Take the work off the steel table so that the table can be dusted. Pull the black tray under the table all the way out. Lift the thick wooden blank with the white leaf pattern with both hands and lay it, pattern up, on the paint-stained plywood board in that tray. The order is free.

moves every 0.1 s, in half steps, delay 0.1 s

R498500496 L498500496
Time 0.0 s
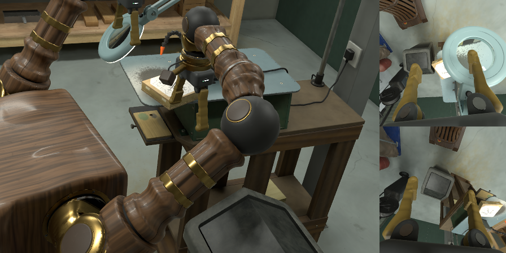C534 R520660485500600500448500585100e535613411 L476662582500600500448501585100e452596507

L489498495
L478498490
L456498483
L437498476
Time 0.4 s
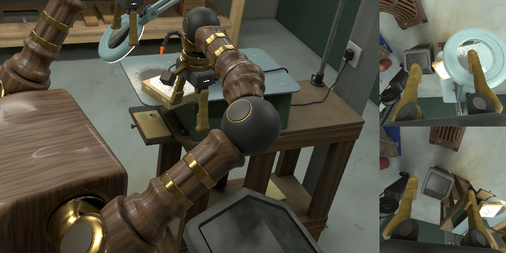C534 R520660485500600500448500585100e535613411 L474662581500600500448500585100e451596507

L415498469
L401498462
L395498460e478488483
L401498462e498496484
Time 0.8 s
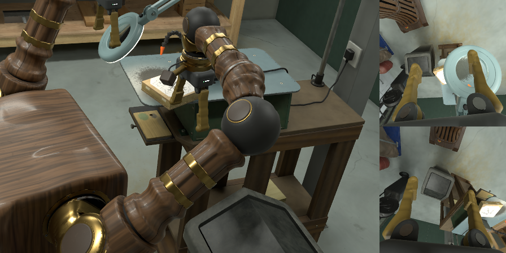C534 R520660485500600500448500585100e535613411 L461662576501600500448501585100e445592502

L416498467e514504490
L437498476e517506499
L458498484e516506508
hold
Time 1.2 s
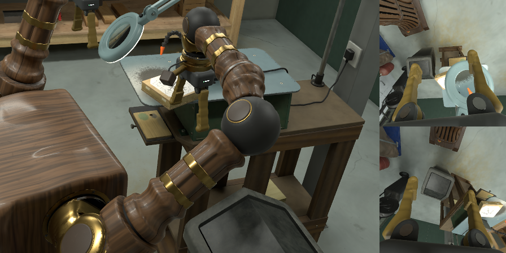C534 R520660485500600500448500585100e535613411 L447662571501600500448501585100e441590496

hold
hold
hold
hold
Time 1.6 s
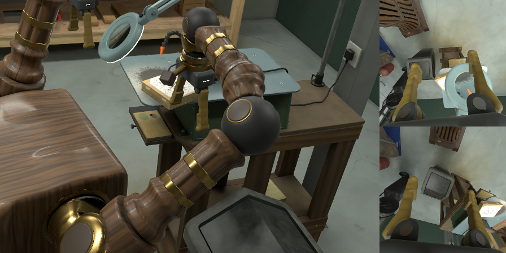C534 R520660485500600500448500585100e535613411 L446662571500600500448500585100e441590495

hold
L495498497
hold
hold
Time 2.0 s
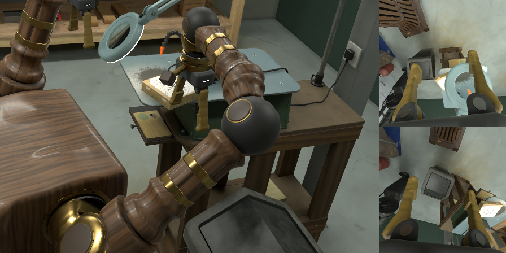C534 R520660485500600500448500585100e535613411 L446662571500600500448500585100e441590495

hold
hold
hold
R497504498 L497502498
